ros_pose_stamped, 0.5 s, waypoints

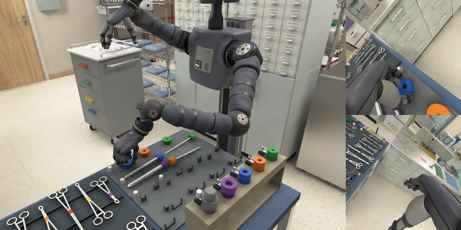R 540 6 393, 0 0 -100, 100 0 0, 96, tips 15 -12 123, 21 106 124, 4 106 125, -13 107 122, -28 104 102. L 665 226 23, 0 0 -100, -98 22 0, 18, tips 15 -25 124, 14 -71 125, 7 -43 68, -10 -40 61, -21 -40 55. Base. Camera 924 926 590, -49 -74 -46, -83 56 -3
right_pose: {position: {x: 0.5404, y: 0.0057, z: 0.3934}, orientation: {x: -0.707, y: -0.707, z: 0.000, w: 0.000}}
right_gripper: {position: 0.0960}
right_thumb: {thumb_x: 0.0149, thumb_y: -0.0120, thumb_z: 0.1231}
right_index: {index_x: 0.0211, index_y: 0.1056, index_z: 0.1242}
right_middle: {middle_x: 0.0039, middle_y: 0.1063, middle_z: 0.1253}
right_ring: {ring_x: -0.0125, ring_y: 0.1067, ring_z: 0.1216}
right_little: {little_x: -0.0281, little_y: 0.1044, little_z: 0.1022}
left_pose: {position: {x: 0.6646, y: 0.2256, z: 0.0233}, orientation: {x: -0.624, y: 0.781, z: -0.001, w: 0.001}}
left_gripper: {position: 0.0177}
left_thumb: {thumb_x: 0.0154, thumb_y: -0.0246, thumb_z: 0.1244}
left_index: {index_x: 0.0143, index_y: -0.0714, index_z: 0.1250}
left_middle: {middle_x: 0.0066, middle_y: -0.0434, middle_z: 0.0684}
left_ring: {ring_x: -0.0100, ring_y: -0.0402, ring_z: 0.0608}
left_little: {little_x: -0.0209, little_y: -0.0396, little_z: 0.0552}
base: {forward: 0.0000, left: 0.0000, turn_left: 0.000}

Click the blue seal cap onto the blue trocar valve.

right_pose: {position: {x: 0.5406, y: 0.0055, z: 0.3930}, orientation: {x: -0.707, y: -0.707, z: 0.000, w: 0.000}}
left_pose: {position: {x: 0.6455, y: 0.2508, z: 0.0633}, orientation: {x: -0.623, y: 0.782, z: 0.000, w: -0.001}}
left_gripper: {position: 0.0036}
left_thumb: {thumb_x: 0.0173, thumb_y: -0.0446, thumb_z: 0.1189}
left_index: {index_x: 0.0176, index_y: -0.0497, index_z: 0.1191}
left_middle: {middle_x: 0.0066, middle_y: -0.0434, middle_z: 0.0641}
left_ring: {ring_x: -0.0099, ring_y: -0.0413, ring_z: 0.0564}
left_little: {little_x: -0.0213, little_y: -0.0408, little_z: 0.0522}
base: {forward: -0.0001, left: 0.0000, turn_left: 0.000}
